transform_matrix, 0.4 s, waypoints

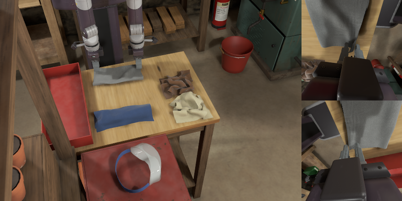R 334 -70 827, -1 -1 -100, 100 -10 -1, 22. L 370 143 823, 0 0 -100, -99 13 0, 22. Base. Camera 1572 -67 1874, -66 15 -74, 24 97 -3
right matrix: 0.097 0.995 -0.014 0.334 0.995 -0.098 -0.005 -0.070 -0.007 -0.013 -1.000 0.827; gripper: 0.022
left matrix: -0.135 -0.991 -0.003 0.370 -0.991 0.135 -0.001 0.143 0.001 0.003 -1.000 0.823; gripper: 0.022
base: 0.000 0.000 0.000

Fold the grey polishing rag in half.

right matrix: 0.097 0.995 -0.012 0.318 0.995 -0.097 -0.006 -0.068 -0.007 -0.012 -1.000 0.833; gripper: 0.025
left matrix: -0.134 -0.991 -0.002 0.353 -0.991 0.134 0.000 0.146 0.000 0.002 -1.000 0.829; gripper: 0.025
